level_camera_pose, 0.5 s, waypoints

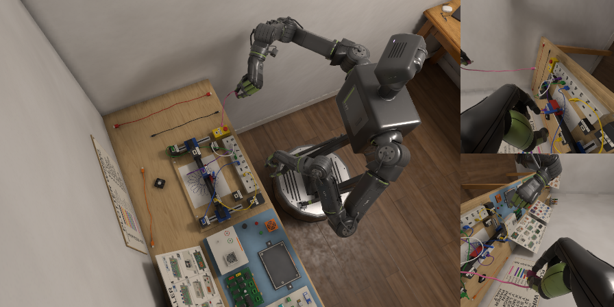R 64 1001 656, -70 64 -32, 41 0 -91, 1, tips 17 34 124, 16 57 126, 7 44 65, -10 43 57, -22 41 52. L 193 1189 424, -62 73 -29, 43 0 -90, 16, tips 15 -25 124, 15 -68 125, 6 -43 74, -10 -40 66, -21 -39 60. Base. Camera 1424, 3 92 38, 100 -3 0
R516750414430564468541500409001t500500500i500500500m500500500r500500500l500500500 L548797356438573471543500410016t500500500i500500500m500500500r500500500l500500500 B500500500

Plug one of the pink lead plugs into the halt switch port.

R516750414430564468541500409000t500507498i501492498 L533803395436571471542501409016r500501499
